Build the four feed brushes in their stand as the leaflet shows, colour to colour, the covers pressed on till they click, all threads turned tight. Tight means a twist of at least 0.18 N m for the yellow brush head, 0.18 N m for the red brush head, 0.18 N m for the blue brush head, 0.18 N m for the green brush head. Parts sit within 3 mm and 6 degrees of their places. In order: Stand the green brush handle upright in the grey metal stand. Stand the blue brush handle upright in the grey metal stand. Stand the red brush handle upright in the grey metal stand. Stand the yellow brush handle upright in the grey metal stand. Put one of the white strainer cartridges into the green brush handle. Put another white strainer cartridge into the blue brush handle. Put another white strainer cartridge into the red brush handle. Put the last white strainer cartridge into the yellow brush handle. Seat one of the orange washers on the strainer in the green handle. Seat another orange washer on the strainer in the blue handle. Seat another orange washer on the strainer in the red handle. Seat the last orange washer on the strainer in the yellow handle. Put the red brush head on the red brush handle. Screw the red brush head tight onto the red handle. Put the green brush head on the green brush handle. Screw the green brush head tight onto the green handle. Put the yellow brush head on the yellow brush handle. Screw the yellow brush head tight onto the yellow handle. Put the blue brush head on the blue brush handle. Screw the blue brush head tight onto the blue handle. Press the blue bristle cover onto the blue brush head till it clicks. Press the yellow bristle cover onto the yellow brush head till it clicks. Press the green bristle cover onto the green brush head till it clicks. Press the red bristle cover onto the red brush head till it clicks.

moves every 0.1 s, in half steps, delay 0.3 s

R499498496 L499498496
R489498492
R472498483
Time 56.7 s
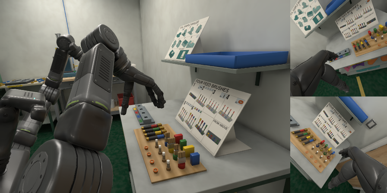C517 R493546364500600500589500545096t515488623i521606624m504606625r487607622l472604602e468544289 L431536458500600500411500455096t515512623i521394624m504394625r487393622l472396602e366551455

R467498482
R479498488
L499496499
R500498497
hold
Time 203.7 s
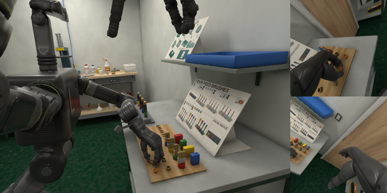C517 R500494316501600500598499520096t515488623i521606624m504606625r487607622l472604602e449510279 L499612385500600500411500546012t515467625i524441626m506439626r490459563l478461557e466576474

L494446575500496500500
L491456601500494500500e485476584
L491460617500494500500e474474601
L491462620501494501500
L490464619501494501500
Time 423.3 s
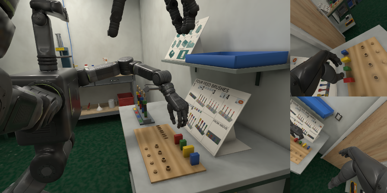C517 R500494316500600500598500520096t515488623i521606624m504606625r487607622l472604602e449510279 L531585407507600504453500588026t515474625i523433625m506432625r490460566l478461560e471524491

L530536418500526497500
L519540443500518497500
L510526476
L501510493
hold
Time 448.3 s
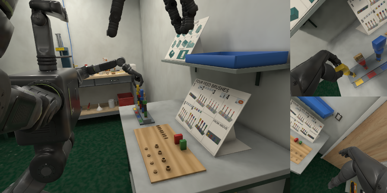C517 R500494316500600500598500520096t515488623i521606624m504606625r487607622l472604602e449510279 L482569549501600498401501484012t514467624i523440625m505439624r490457556l478458551e382536541

hold
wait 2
L501504499
L501510499t503477491i499512496m500510496
L500510500t501492498i500504499m500504499
Lt500501500i499500500m500499500
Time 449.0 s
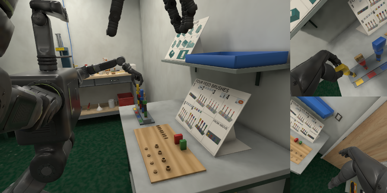C517 R500494316500600500598500520096t515488623i521606624m504606625r487607622l472604602e449510279 L482567549502600498401501484012t514467624i523440625m505439625r490457556l478458551e382535541

Lt500501500i499499500
Lt500501500i500498500m500498500
Lt500501500i500498500m500498500
Lt500505500i500495500m500494500r500501501l500501501
Lt501505500r500501502l500501504
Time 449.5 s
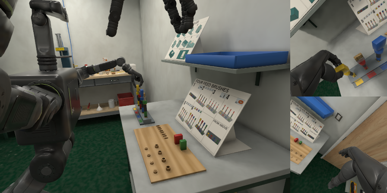C517 R500494316500600500598500520096t515488623i521606624m504606625r487607622l472604602e449510279 L482569549502600498401501484016t514469624i523438626m506438625r490457556l478458551e382535541

Li501497500m500498500r500502506l500501503
Lt501501500m501500500r500501504l501501506
Ll501501504
Lr500502503l501501504
Lr500502503
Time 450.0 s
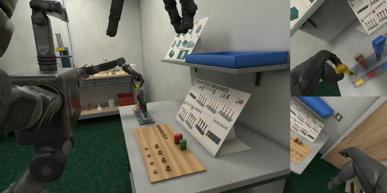C517 R500494316500600500598500520096t515488623i521606624m504606625r487607622l472604602e449510279 L482569549502600498401501484026t514474624i523433626m506432625r490459560l478460555e382535541

Lr500501503
hold
Lr500499501
L503486497r500499501
L504460493500502500500r500499501
L511446474500508500500
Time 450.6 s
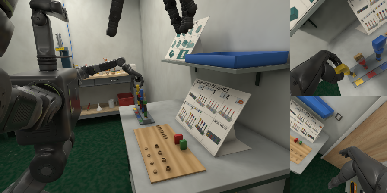C517 R500494316500600500598500520096t515488623i521606624m504606625r487607622l472604602e449510279 L482569549502600498401501484026t515474624i524433626m507432625r490461565l479461559e382535541

L521452445500516500500
L530470415501524501500
L538484395501530501500
L543496385501534501500
Re500500500 L544500384500534500500e555478501
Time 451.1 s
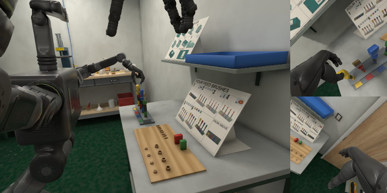C517 R500494316500600500598500520096t515488623i521606624m504606625r487607622l472604602e449510279 L485560542502600498400501491026t515474624i524433626m507432625r490460566l479461559e385534541

L544500384500534500500e561474498
L543498385500534500500
L541500384499534501500
L543500385499534499500
L543506385499534499500
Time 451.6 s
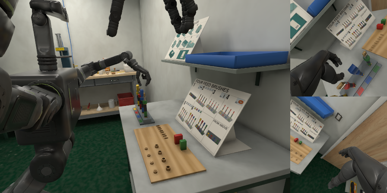C517 R500494316500600500598500520096t515488623i521606624m504606625r487607622l472604602e449510279 L495559515500600499402500519026t515474624i524433626m507432625r490460566l479461559e397529541

L541512386499534499500e579482477
L541520386500534500500e586482472
L540528391500532500500e585486468
L538538392500532500500
L537542394499534499500
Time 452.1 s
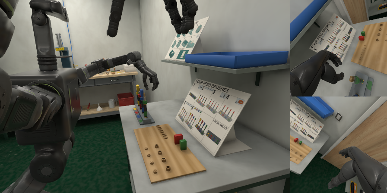C517 R500494316500600500598500520096t515488623i521606624m504606625r487607622l472604602e449510279 L506561486500600499412500547026t515474624i524433626m507432625r490460566l479461559e417525538

L537546394499534499500
L537544396500534497500
L537544396500534497500e584518440
L538544395501534499500e585520430
L537546394500532500500e581522423
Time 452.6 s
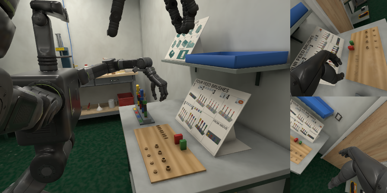C517 R500494316500600500598500520096t515488623i521606624m504606625r487607622l472604602e449510279 L516571460499600499428500570026t515474624i524433626m507432625r490460566l479461559e438525529

L537546394499532499500e577532419
L537544396499532499500e571534413
L536546395499534499500e567540403
L537542396500534497500
L536544395500534497500
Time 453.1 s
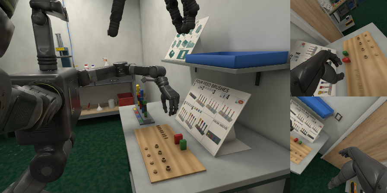C517 R500494316500600500598500520096t515488623i521606624m504606625r487607622l472604602e449510279 L526582433499600500451500587026t515474624i524433626m507432625r490460566l479461559e459530512

L532546408501528499500
L522544432500520500500
L512534462499512499500
L503520486
L500502500500502497500
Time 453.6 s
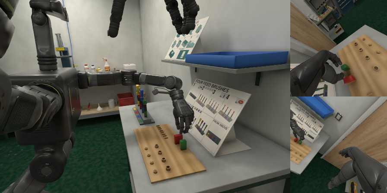C517 R500494316500600500598500520096t515488623i521606624m504606625r487607622l472604602e449510279 L535594409499600501475499597026t515474624i524433626m507432625r490460566l479461559e473541486

hold
L499496501
hold
hold
L497498503
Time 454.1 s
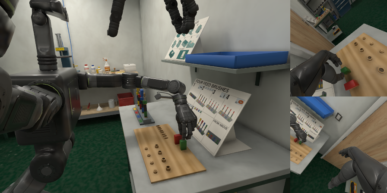C517 R500494316500600500598500520096t515488623i521606624m504606625r487607622l472604602e449510279 L536597406500600500479500598026t515474624i524433626m507432625r490460566l479461559e475544479

L494496503
hold
hold
L499498501
hold
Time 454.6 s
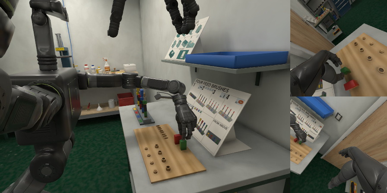C517 R500494316500600500598500520096t515488623i521606624m504606625r487607622l472604602e449510279 L536597406500600500479500598026t515474624i524433626m507432625r490460566l479461559e475544479

L499500501
L499514501
L499528501
L499536501e500514494
L499532501t500497500i500504500m500502500
L497524503t500494500i500506500m500504500
L496516501i500507499m500504500
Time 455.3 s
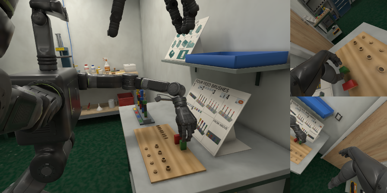C517 R500494316500600500598500520096t515488623i521606624m504606625r487607622l472604602e449510279 L536601406500600500479500598026t515474624i524433626m507432625r490460566l479461559e475546479

Lt500495500i500507499m500505500
Lt501500500i500502500m500505500
L499498501m500505500
Lt501492498i499503499m500502499
Lt501479493i498509497m499505497r500500498l500500498
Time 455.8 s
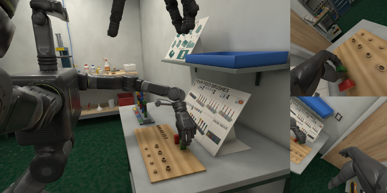C517 R500494316500600500598500520096t515488623i521606624m504606625r487607622l472604602e449510279 L536606406500600500479500598016t515469625i524440626m507438625r490460566l479461559e475548479

Lt503469487i497514494m499510494r500500497
Lt503469487i497516494m499513494l501500497
L499484501i498516493r500500497
L499462501m499513494r500500497l501499497
L497440503
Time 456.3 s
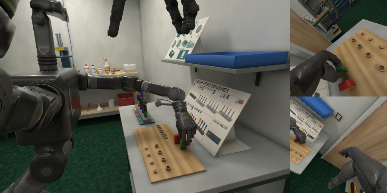C517 R500494316500600500598500520096t515488623i521606624m504606625r487607622l472604602e449510279 L536606406500600500479500598012t515467624i523440625m506439625r490460563l479461558e475548478

L493432507500496500500r500500497l500500498
L489432520500490500500i496515494l500500498
L482438538499480501500r499499497l500500498e486454557
L474446555499470501500
L465454570500464500500l500499499
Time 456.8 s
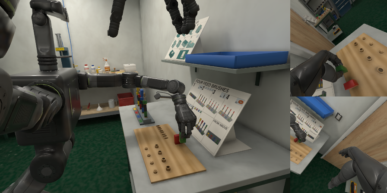C517 R500494316500600500598500520096t515488623i521606624m504606625r487607622l472604602e449510279 L536595406500600500478500598012t514467624i525441625m506439625r491460559l479460554e475544480

L463456575500460500500
L461460577500460500500i498516494r500499499l500499499
L461460574500458500500e449450576
L461460574500458500500e447446566
L461460577500458503500r500498499l500499499
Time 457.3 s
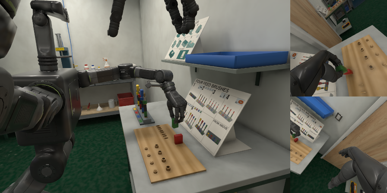C517 R500494316500600500598500520096t515488623i521606624m504606625r487607622l472604602e449510279 L529584421500600500452500588012t514467624i523441625m505439625r490459557l479459552e468533499

L463462575500460503500
L463462578501458501500
L464460577500458500500
L464460577500458500500
L463462575501460501500e440472539
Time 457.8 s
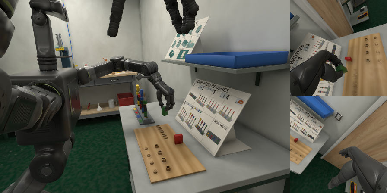C517 R500494316500600500598500520096t515488623i521606624m504606625r487607622l472604602e449510279 L520575439500600500425500566012t514467624i524441625m505439625r490457556l478458551e454522515

L461460577501458501500
L461462577501458501500
L463460578500458500500
L464462577500460500500
L464462577501460501500
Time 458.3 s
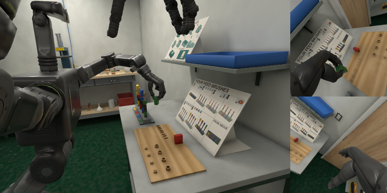C517 R500494316500600500598500520096t515488623i521606624m504606625r487607622l472604602e449510279 L511565457500600500407500536012t514467624i524441625m505439625r490457556l478458550e439515526

L463464575500458503500e444492523
L461470577500458503500e444494520
L461478580501458501500e444500520
L464490574501464501500e452512517
L472500560500470500500e461514515
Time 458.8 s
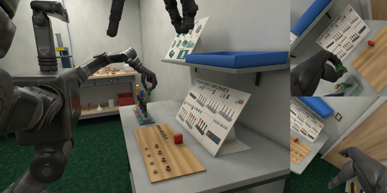C517 R500494316500600500598500520096t515488623i521606624m504606625r487607622l472604602e449510279 L502557476500600500400500501012t514467624i524441625m505439625r490457556l478458550e424514533

L482506541501480501500
hold
hold
L500500500500500500500
L500500500
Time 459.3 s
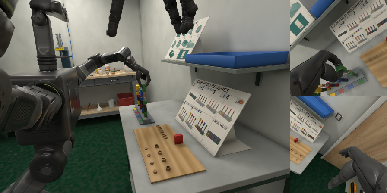C517 R500494316500600500598500520096t515488623i521606624m504606625r487607622l472604602e449510279 L495556490499600500403499476012t514467624i524441625m505439625r490457556l478458550e413516537

L500500500500498500500
L500506500500486497500
L501512501500472494500
L500518500499476496500
L500518500
L497518503497498494500
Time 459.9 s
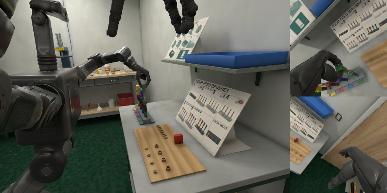C517 R500494316500600500598500520096t515488623i521606624m504606625r487607622l472604602e449510279 L495556490500600500404500473012t514467624i524441625m505439625r490457556l478458550e413516537

L493516507493500490500
L489514509490500487500t505471488i497517493m500514493
L489514509490500487500
L493514504
L499514501
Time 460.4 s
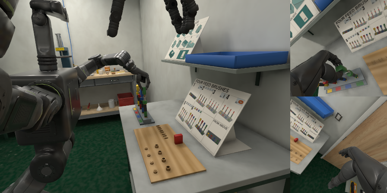C517 R500494316500600500598500520096t515488623i521606624m504606625r487607622l472604602e449510279 L495560490505600498407504463012t514467624i524441625m505439625r490457556l478458550e413518538

L500514500499500499500
L503514500500502500500
L507510496507508510500
L513508493514512517500
L511504491511510514500
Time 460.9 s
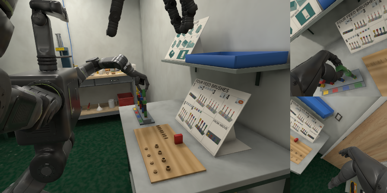C517 R500494316500600500598500520096t515488623i521606624m504606625r487607622l472604602e449510279 L493564491511599494408507462012t514467624i524441625m506439625r490457556l478458550e408522540

hold
L500498500501502501500
hold
hold
hold
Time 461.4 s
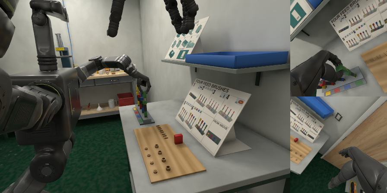C517 R500494316500600500598500520096t515488623i521606624m504606625r487607622l472604602e449510279 L495566490502600500405502469012t514467624i524441625m506439625r490457556l478458550e414520538

L500510500
L500520500e500500500
L499526501
L500522503
L499526501
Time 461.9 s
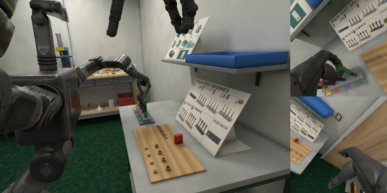C517 R500494316500600500598500520096t515488623i521606624m504606625r487607622l472604602e449510279 L495566490502600500405502469012t514467624i524441625m506439625r490457556l478458550e414520538

L499532501
L499532501t504470487i497515494m499513494
hold
L499518504
L499508504
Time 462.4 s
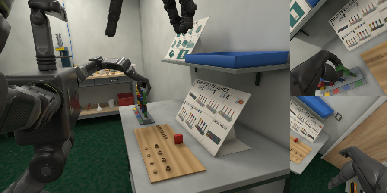C517 R499494316500600500598500520096t515488623i521606624m504606625r487607622l472604602e449510279 L495569490504600500405504469012t514467624i524441625m506439624r490457556l478458550e414521538

L499496504
L499488501
L499486501
hold
hold
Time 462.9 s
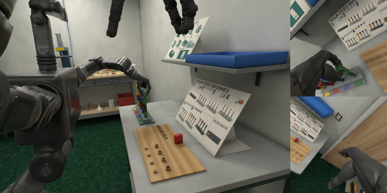C517 R500494316500600500598500520096t515488623i521606624m504606625r487607622l472604602e449510279 L495569490502600500405502469012t514467624i523441625m506439624r490457556l478458550e414521538

hold
hold
hold
hold
hold
L501498501
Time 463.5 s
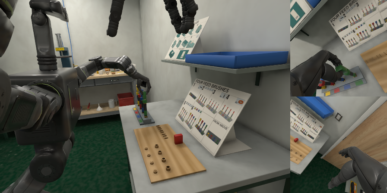C517 R500494316500600500598500520096t515488623i521606624m504606625r487607622l472604602e449510279 L495567490502600500405502469012t514467624i523441625m506439624r490457556l478458550e414520538

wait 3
L499506501
L499512501t503477491i498511496m500510496
Lt501492498i500504499m500504499
L500504500t500501500i500499500m500499500
Lt500501500i500499500
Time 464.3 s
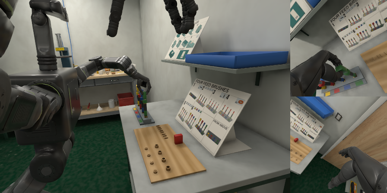C517 R500494316500600500598500520096t515488623i521606624m504606625r487607622l472604602e449510279 L495568490502600500405502469012t514467624i523441625m506439624r490457556l478458550e414520538

Lt500501500i500498500m500498500
Lt500502500i500498500m500498500
Lt500505500i500494500m500495500r500501501l500501501
Lt501504500m500495500r500501502l501503503
Lm500498500r500502506l500501504
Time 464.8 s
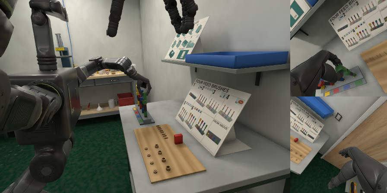C517 R500494316500600500598500520096t515488623i521606624m504606625r487607622l472604602e449510279 L495569490502600500405502469017t514470624i523438626m506437625r490457556l478458550e414521538

Lr500501504l500500505
Lt501500500r500501507l501501505
Lr500501505
Lr500501503l501501503
Lm500500501r500500502
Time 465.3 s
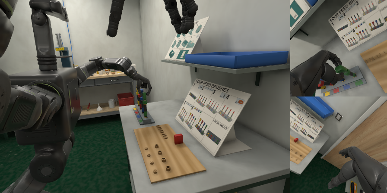C517 R500494316500600500598500520096t515488623i521606624m504606625r487607622l472604602e449510279 L495569490502600500405502469026t514474624i523433626m506433625r490459561l478460556e414521538

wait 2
L501472499500502500500
L506448491500506500500
L515442473500516500500e515470490
L524464453499528501500e530470484
L532490439499538501500
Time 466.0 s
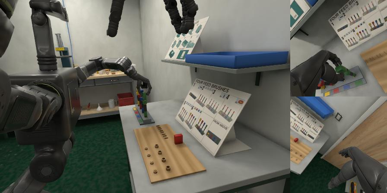C517 R500494316500600500598500520096t515488623i521606624m504606625r487607622l472604602e449510279 L495568490502600500405502469026t515474624i523433626m506433626r490460566l479461560e414521538

L535510436500542500500
L535524436500542500500
L533528437500544500500
L533530437500544500500
L532534439500544500500
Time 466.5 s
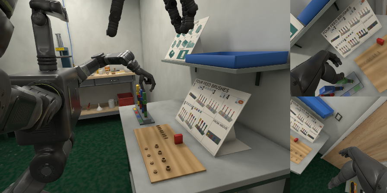C517 R500494316500600500598500520096t515488623i521606624m504606625r487607622l472604602e449510279 L501561479501600499400501493026t515474624i523433626m506433626r490460566l479461560e421515535

L532534439499542499500e549506475
L533536437499542499500
L532534439499542499500
L532534439500544500500
L532534439500544500500
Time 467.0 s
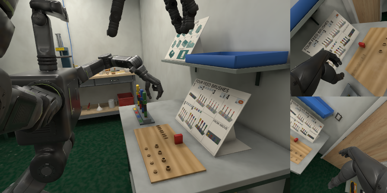C517 R500494316500600500598500520096t515488623i521606624m504606625r487607622l472604602e449510279 L510569463500600500404501529026t515474624i523433626m506433626r490460566l479461560e434517530

L533536437500544500500
L532534439499542499500
L530534440499542499500e553526454
L532534439499544499500e555534450
L532534439500544497500e555538444
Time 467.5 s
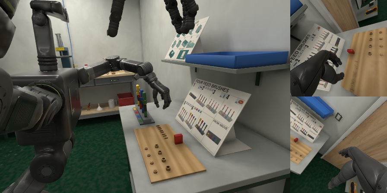C517 R500494316500600500598500520096t515488623i521606624m504606625r487607622l472604602e449510279 L518578448500600500421500562026t515474624i523433626m506433626r490460566l479461560e448522522

L530536440501542499500
L532530439500542500500
L532536439500542500500
L530536440499542499500
L523540450500536497500
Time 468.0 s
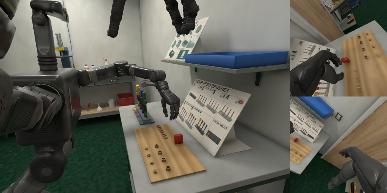C517 R500494316500600500598500520096t515488623i521606624m504606625r487607622l472604602e449510279 L526586432500600500448500586026t515474624i523433626m506433626r490460566l479461560e461530509

L515538464500526500500
L507526482500514500500
hold
L499498501500500497500
hold
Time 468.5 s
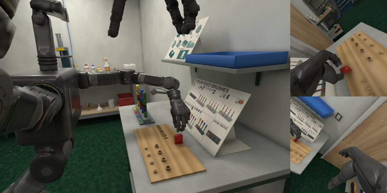C517 R500494316500600500598500520096t515488623i521606624m504606625r487607622l472604602e449510279 L533596419500600500477500597026t515474624i523433626m506433626r490460566l479461560e471542492

hold
L500514503
L499528504e501510496
L497536503
L497532503t500497500i500503500m500504500
